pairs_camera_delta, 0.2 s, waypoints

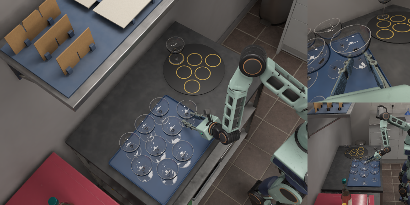R 170 79 1740, -49 -19 85, 72 -64 27, 40. Camera 1623, -9 -47 -88

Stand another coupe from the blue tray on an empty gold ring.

position x=-9 y=-7 z=+9 rotation rx=-0.4 ry=-0.3 rz=+0.2 grip=-21
